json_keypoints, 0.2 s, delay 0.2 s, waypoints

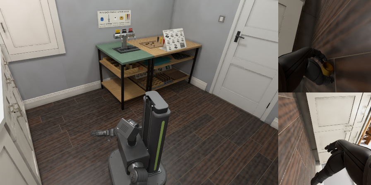R 278 -506 189, 45 -65 -61, 87 16 47, 81, tips 13 -10 103, 18 89 104, 3 90 105, -11 90 102, -24 88 86. L 544 246 22, 23 35 -91, -82 57 1, 46, tips 12 -10 104, 20 -69 105, 5 -69 106, -8 -34 56, -18 -33 50. Base. Camera 323 738 1515, -32 -77 -55, -93 35 5
{"right": {"points": [224.5, -427.8, 262.0, 234.8, -514.2, 165.2, 322.2, -497.9, 212.3], "thumb": [12.7, -10.4, 103.3], "index": [17.7, 89.0, 104.2], "middle": [3.4, 89.7, 105.3], "ring": [-10.5, 90.0, 102.2], "little": [-23.6, 87.9, 85.7]}, "left": {"points": [515.4, 204.0, 130.8, 516.3, 264.5, 22.0, 570.7, 226.8, 21.7], "thumb": [12.1, -10.0, 104.4], "index": [19.9, -68.8, 105.4], "middle": [5.4, -68.9, 105.7], "ring": [-8.4, -34.1, 55.8], "little": [-17.6, -33.0, 49.7]}, "base": [0.0, 0.0, 0.000]}

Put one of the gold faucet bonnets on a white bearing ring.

{"right": {"points": [224.5, -427.8, 262.8, 234.8, -514.2, 166.1, 322.2, -497.9, 213.1], "thumb": [12.5, -10.3, 103.3], "index": [17.8, 89.0, 104.3], "middle": [3.3, 89.6, 105.3], "ring": [-10.6, 89.9, 102.2], "little": [-23.7, 87.8, 85.8]}, "left": {"points": [537.2, 236.0, 141.1, 517.4, 266.2, 22.0, 571.0, 228.9, 21.6], "index": [19.9, -68.4, 105.4], "little": [-17.3, -33.1, 49.9]}, "base": [-0.3, -0.3, 0.000]}
